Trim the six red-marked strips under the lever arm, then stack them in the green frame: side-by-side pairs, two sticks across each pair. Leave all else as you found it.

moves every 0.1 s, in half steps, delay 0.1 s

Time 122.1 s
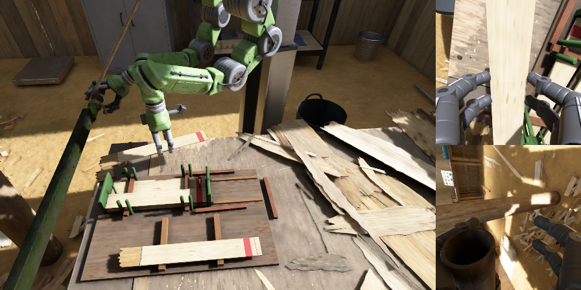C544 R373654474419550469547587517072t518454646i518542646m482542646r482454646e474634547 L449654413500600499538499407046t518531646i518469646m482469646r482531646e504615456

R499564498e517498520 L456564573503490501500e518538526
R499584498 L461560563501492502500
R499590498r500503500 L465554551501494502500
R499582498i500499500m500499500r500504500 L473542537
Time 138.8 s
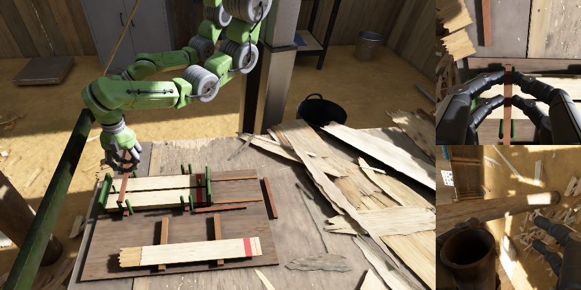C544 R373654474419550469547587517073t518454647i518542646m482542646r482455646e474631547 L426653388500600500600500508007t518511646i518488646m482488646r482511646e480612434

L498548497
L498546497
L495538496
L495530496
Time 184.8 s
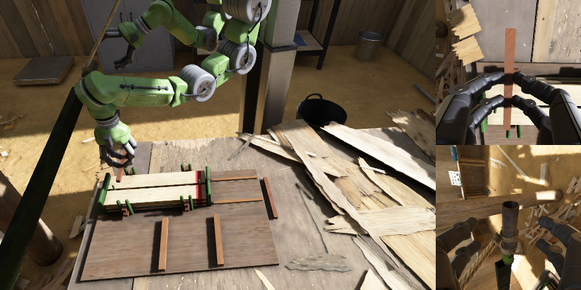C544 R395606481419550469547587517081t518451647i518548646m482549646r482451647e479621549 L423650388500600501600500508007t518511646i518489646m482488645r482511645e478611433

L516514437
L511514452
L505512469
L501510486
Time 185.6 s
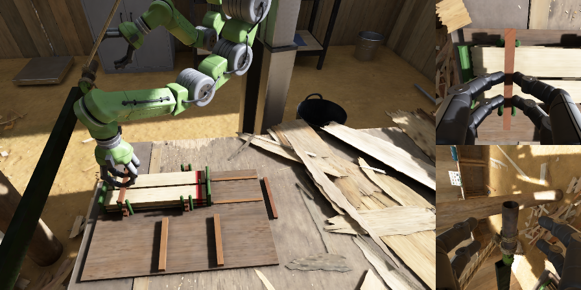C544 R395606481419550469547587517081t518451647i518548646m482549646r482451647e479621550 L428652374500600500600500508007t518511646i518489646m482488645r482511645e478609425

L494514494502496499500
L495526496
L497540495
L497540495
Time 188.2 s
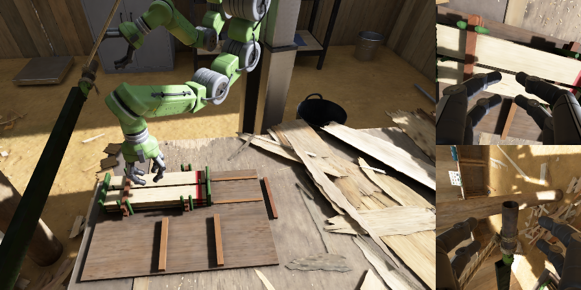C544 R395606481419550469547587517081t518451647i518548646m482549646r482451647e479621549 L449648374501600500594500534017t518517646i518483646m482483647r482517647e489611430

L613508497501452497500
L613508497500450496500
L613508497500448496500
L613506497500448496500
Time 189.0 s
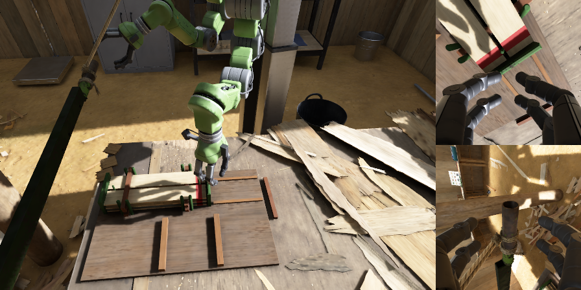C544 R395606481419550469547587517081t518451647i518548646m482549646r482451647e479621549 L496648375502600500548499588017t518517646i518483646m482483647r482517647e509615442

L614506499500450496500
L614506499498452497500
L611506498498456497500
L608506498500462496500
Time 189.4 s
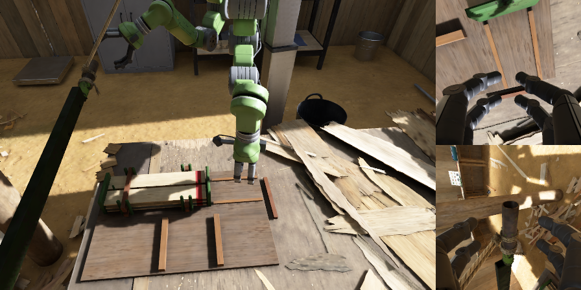C544 R395606481419550469547587517081t518451647i518548646m482549646r482451647e479621549 L520648376504600500516500599017t518517646i518483646m482483647r482517647e515615444

L597508498501468497500
L581510498501476497500
L559514497499484498500
L538516498499490498500
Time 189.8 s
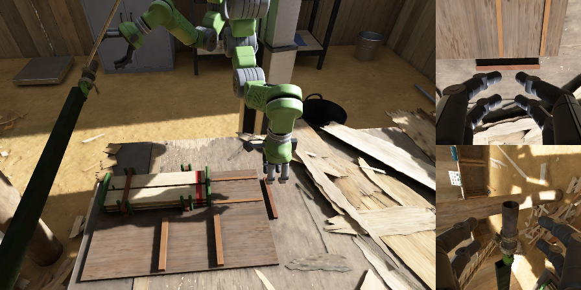C544 R395606481419550469547587517081t518451647i518548646m482549646r482451647e479621549 L539649376505600501494500600017t518517646i518483646m482483647r482517647e520616443

L519512496501494497500
L505508497
hold
L498506497500500500500
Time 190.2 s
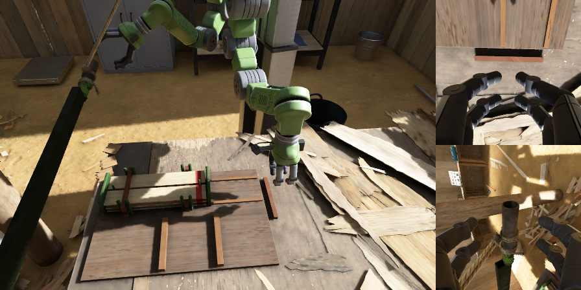C544 R395606481419550469547587517081t518451647i518548646m482549646r482451647e479621549 L543651376506600501491500600017t518517646i518483646m482483647r482517647e521617442

Lt500501501i500499501m500499500r500501500
Lt500514504i500487504m500487503r500513503
Lt500541503i500458503m500458503r500542503
Lt500565492i500434492m500434492r500566492
Lt500567479i500434483m500433483r500567483
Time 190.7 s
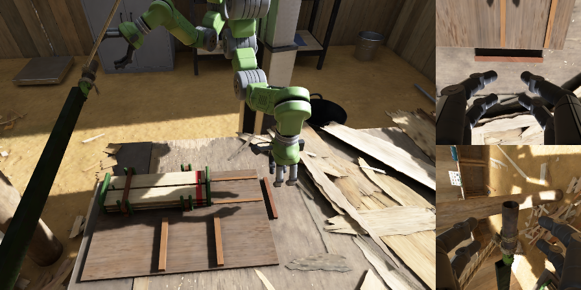C544 R395606481419550469547587517081t518451647i518548646m482549646r482451647e479621549 L542651376505600501491500600045t518531650i518470650m482470650r482530650e521617442

Lt500547478i500449478m500449478r500551478
Lt500523484
Lm500488491
Lt500508493
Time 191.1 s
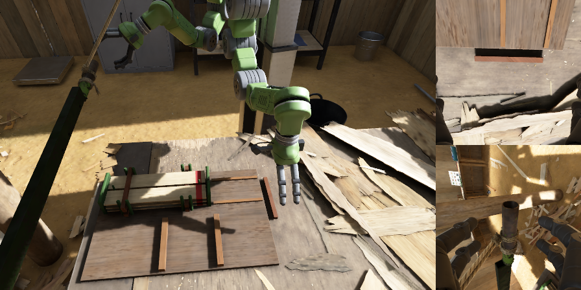C544 R395606481419550469547587517081t518451647i518548646m482549646r482451647e479621549 L542651376505600501491500600126t518593634i518401632m482401632r482599632e521617442

Lt500507494
Lt500502497
Lt500489509i500506504m500506504r500494504
Li500512507m500512507r500488507
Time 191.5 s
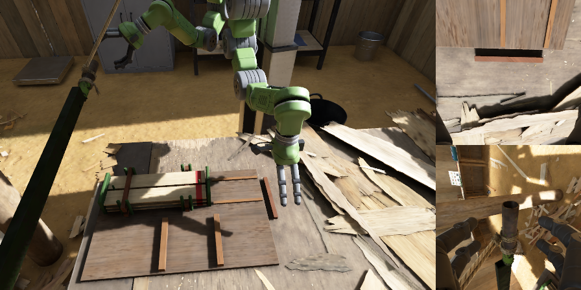C544 R395606481419550469547587517081t518451647i518548646m482549646r482451647e479621549 L542651376505600501491500600126t518601628i518398629m482398629r482602629e521617442

Lt500499501i500504503m500504503r500496503
Lt500498502i500498498r500503498
Lt500498501i500501500m500503502r500499499
Li500503501m500504502r500498500
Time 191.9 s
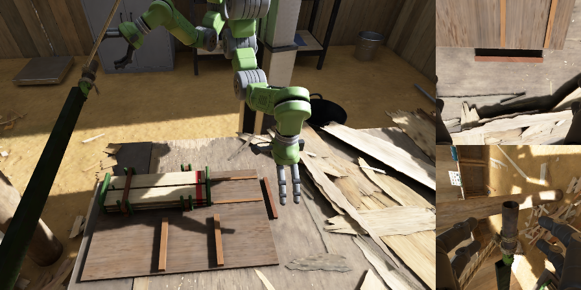C544 R395606481419550469547587517081t518451647i518548646m482549646r482451647e479621549 L542651376505600501491500600126t518595633i518404633m482404633r482597633e521617442

Li500504502
Li500504502m500503501r500496502
Lt500497502m500502501r500495503
Lt500500501i500501500m500501500r500498501
Lt500498501i500502502m500504503r500497502
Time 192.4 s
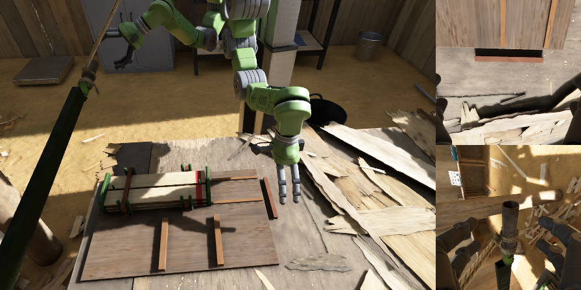C544 R395606481419550469547587517081t518451647i518548646m482549646r482451647e479621549 L542651376505600501491500600126t518590636i518409635m482409636r482592635e521617442

Lt500501499i500501500m500500501r500499500
Li500501501r500499501
Lm500499499
hold
L501516497
L501538497
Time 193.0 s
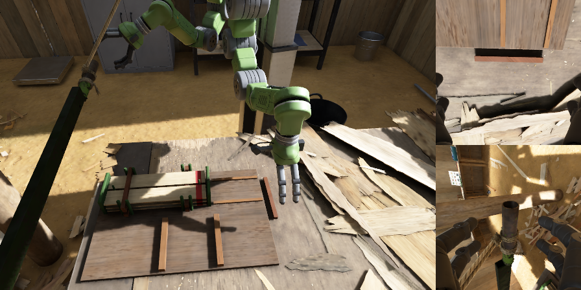C544 R395606481419550469547587517081t518451647i518548646m482549646r482451647e479621549 L542651376505600501491500600126t518590636i518410636m482410636r482590636e521617442

L501564497e498526524
Re510500517 L501584497e497532530
L499590498
L498582497
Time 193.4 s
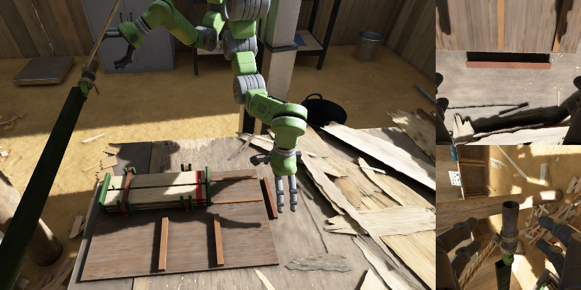C544 R395606481419550469547587517081t518451647i518548646m482549646r482451647e479621549 L543664376505600501491499600126t518590636i518410636m482410636r482590636e521623444

L500566496
L501550497
L499532498
L499516498
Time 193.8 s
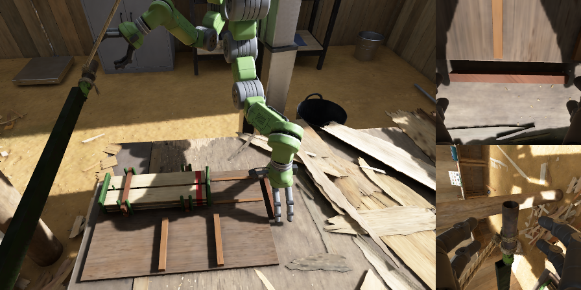C544 R395606481419550469547587517081t518451647i518548646m482549646r482451647e479621549 L543676376505600501491500600126t518590636i518410636m482410636r482590636e520629446

hold
hold
hold
Lt500495504i500505504m500505504r500495504
Lt500491507m500509507
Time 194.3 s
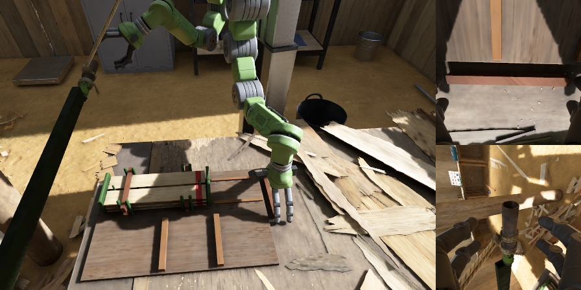C544 R395606481419550469547587517081t518451647i518548646m482549646r482451647e479621549 L543676376505600501491500600126t518590636i518410636m482410636r482590636e520630447

Lt500496503i500505504m500505503r500495504
Lt500495503i500506504m500506504r500494504
Lt500499500i500506503r500495502
Lt500496502i500509504m500506503r500493503
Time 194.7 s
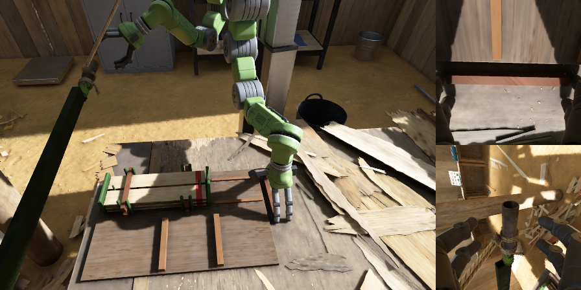C544 R395606481419550469547587517081t518451647i518548646m482549646r482451647e479621549 L543676376505600500491500600126t518584640i518414640m482417641r482584641e520630447

L492494498
L480474498t500494503i500508504m500505502r500495502
L461450498
L442432497m500502501
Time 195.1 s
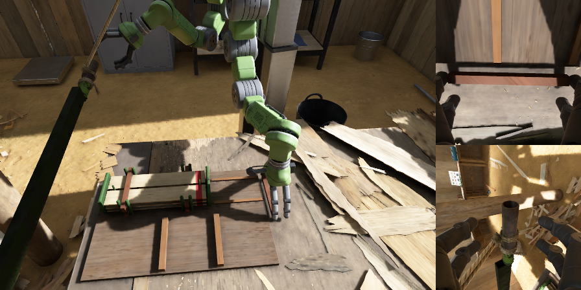C544 R395606481419550469547587517081t518451647i518548646m482549646r482451647e479621549 L540672376506600500491500600126t518584640i518415640m482423644r482577644e520629447

Re510504517 L426426498e488452514
L415428498t500496502i500506503m500499500r500502500
L406442498t500497501i500505502m500497499r500503499
L397462499t500498501i500504502r500504498
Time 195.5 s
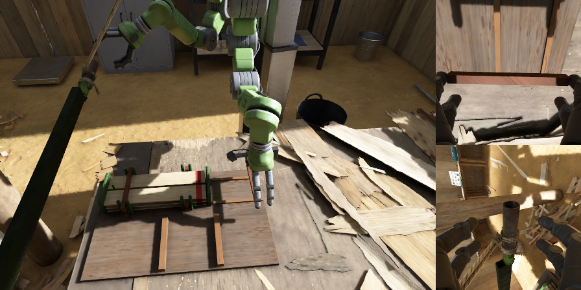C544 R395606481419550469547587517081t518451647i518548646m482549646r482451647e479621549 L525656377506600500491500600126t518584641i518415640m482423644r482577644e517621447

L390478499t500496502i500506503m500499500r500501500
L385492499t500495503i500508504m500502501r500498501
L385502499t500494503m500503501
L387506498r500497501
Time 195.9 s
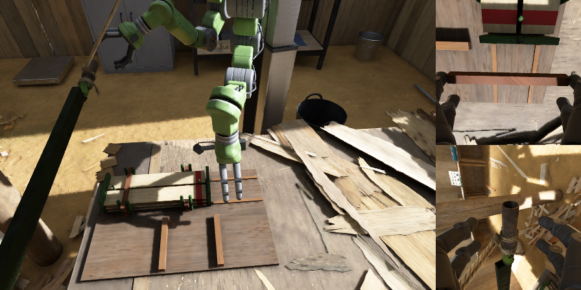C544 R395606481419550469547587517081t518451647i518548646m482549646r482451647e479621549 L502651377506600500491500600126t518584641i518415640m482422644r482578644e512617445

L394508498
L408510499
L429514498t500496502i500506503m500498499r500501499
L450518498t500497501i500505502m500497498r500503498
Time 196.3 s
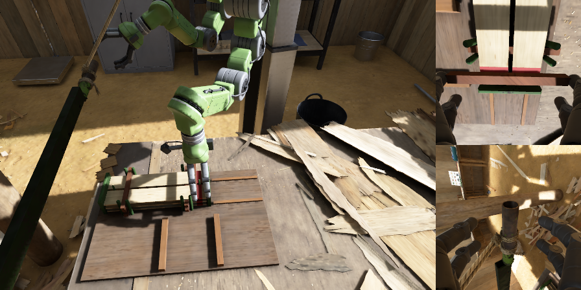C544 R395606481419550469547587517081t518451647i518548646m482549646r482451647e479621549 L481652378506600501491500600126t518584641i518415640m482424645r482576644e506616441

L470518497i500504502m500496498r500504498
L486512497t500498501i500503502r500504499
Lt500496502i500505503m500499500r500501500
Lt500495503i500508504m500503502r500497502
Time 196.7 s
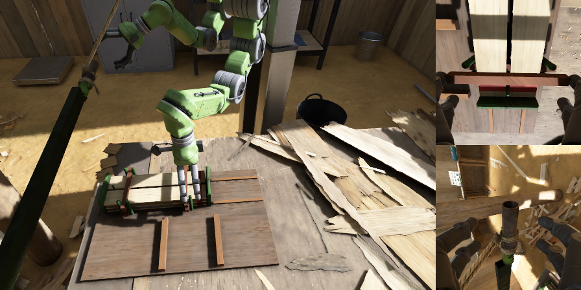C544 R395606481419550469547587517081t518451647i518548646m482549646r482451647e479621549 L476654378506600501491500600126t518584640i518414640m482421643r482580642e503618440

Lt500494503r500495502
L498508497t500493503i500510504m500505502r500495502
L498510497501502497500
L499520498500502496500t500494503i500508504m500501500r500499501e507498519
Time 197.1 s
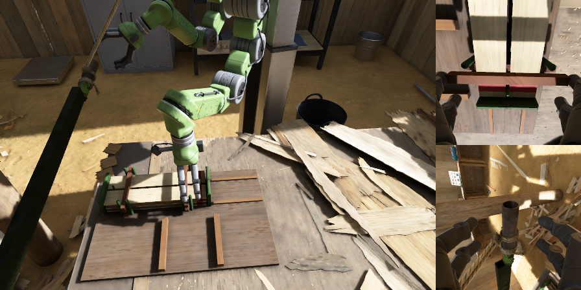C544 R395606481419550469547587517081t518451647i518548646m482549646r482451647e479621549 L476654378506600501491500600126t518583641i518415640m482425645r482576645e503618440

L499534498t500495502i500507503m500498499r500501499e509502523
L499542498t500496502i500506503m500497499r500503499e513508525
L498536497t500497502i500505503m500496499r500503499
L500526496m500497499r500504499
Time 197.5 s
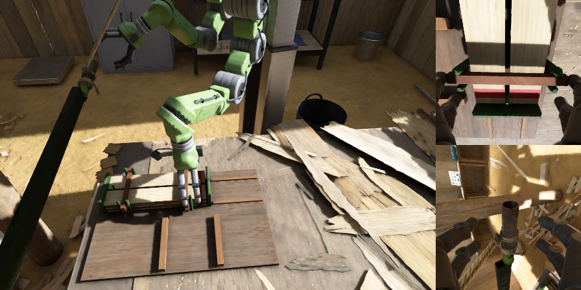C544 R395606481419550469547587517081t518451647i518548646m482549646r482451647e479621549 L476659378507600500492500600126t518584641i518414640m482423644r482577644e504619441

Lt500496502i500507504m500500499r500500501
L498508497t500495502i500508504m500502501r500498501
L498506497t500496502i500506503m500501500r500498500
hold
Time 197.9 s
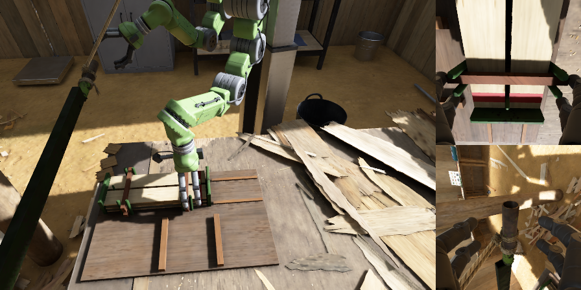C544 R395606481419550469547587517081t518451647i518548646m482549646r482451647e479621549 L476661378507600500492500600126t518584641i518414640m482423644r482578644e504621441

Lt500498501i500503502r500501500
Lt500499500i500500501
Lt500501499i500499499m500499499r500502499
Lt500502499i500499499m500497499r500502499
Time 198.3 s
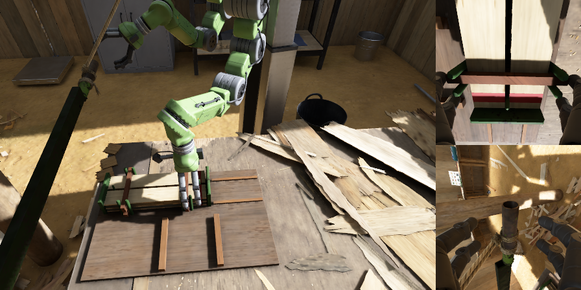C544 R395606481419550469547587517081t518451647i518548646m482549646r482451647e479621549 L476661378507600500492500600126t518584641i518413640m482423644r482578644e504621441

Lt500503498i500498498m500496498r500503498
Lt500503498i500497498m500496498r500504498
Lt500506495i500494495m500492494r500511493
Lt500504496i500497497m500492494
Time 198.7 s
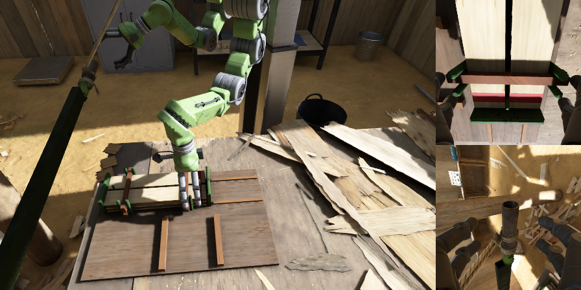C544 R395606481419550469547587517081t518451647i518548646m482549646r482451647e479621549 L476661378507600500492500600126t518587639i518411638m482419642r482581642e504621441

Lt500502498i500499499m500492495
Li500501500
L495496499r500501499
L489476504499500503500
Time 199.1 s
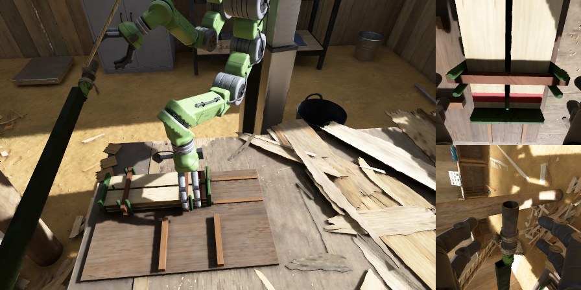C544 R395606481419550469547587517081t518451647i518548646m482549646r482451647e479621549 L476661378507600500492500600126t518590636i518409636m482411637r482590636e504621441

L475454513499500505500
Re509504515 L462438523495500508500e507460531
L447434532495500510500
L436442541494500513500
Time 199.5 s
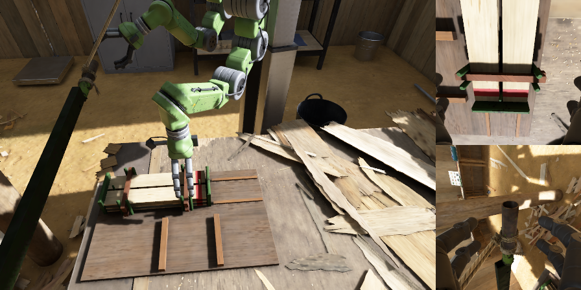C544 R395606481419549469546587517081t518451647i518548646m482549646r482451647e479621549 L471650382503600497492503600126t518590636i518410636m482410636r482590636e503616443

L426458547492500514500
Re509504515 L421472550492500514500e506496541
L418488554493500516500e506504541
Re512498521 L418498554495500515500e502518534
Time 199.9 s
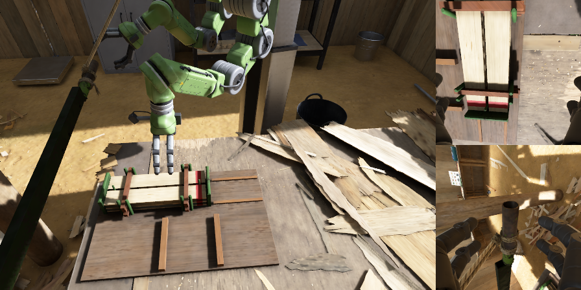C544 R395606481419550469547587517081t518451647i518548646m482549646r482451647e479621549 L455641393493599491491508599126t518590636i518410636m482410636r482590636e502614448

Re513492522 L424506548496500512500e498526527
L433504540496500509500
L447508532497500507500
L461504524499500505500
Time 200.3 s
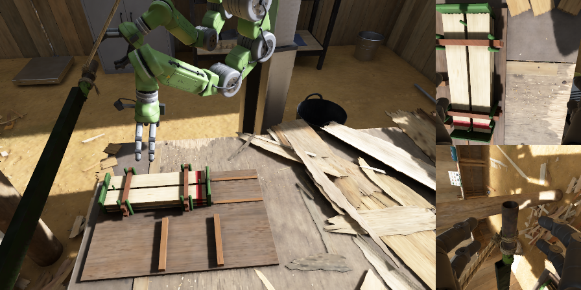C544 R395606481419550469547587517081t518451647i518548646m482549646r482451647e479621549 L441640403486598487490512599126t518590636i518410636m482410636r482590636e500618451

L475506513
hold
L496506498
hold
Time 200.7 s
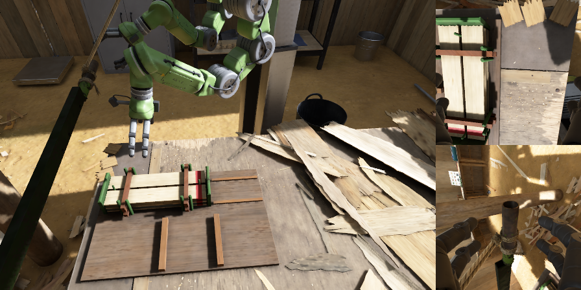C544 R395606481419550469547587517081t518451647i518548646m482549646r482451647e479621549 L436641406484598487490512599126t518590636i518410636m482410636r482590636e498619451

hold
hold
hold
hold
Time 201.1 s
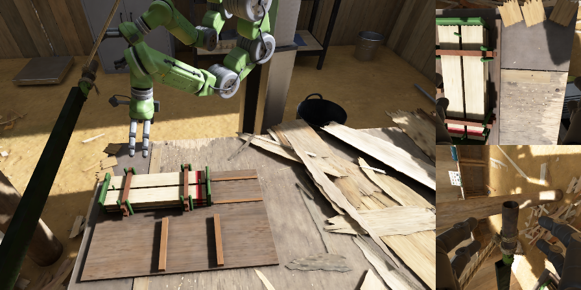C544 R395606481419550469547587517081t518451647i518548646m482549646r482451647e479621550 L436641406484598487490512599126t518590636i518410636m482410636r482590636e498619451

hold
hold
hold
hold
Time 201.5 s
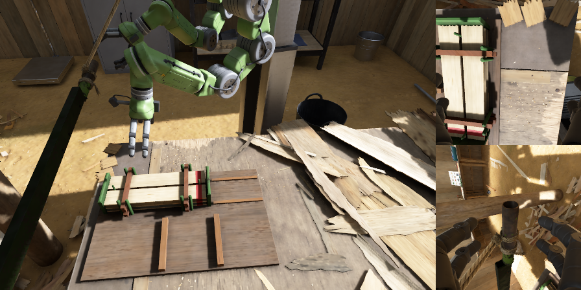C544 R395606481419550469547587517081t518451647i518548646m482549646r482451647e479621550 L437641406484598487490512599126t518590636i518410636m482410636r482590636e498619451

done
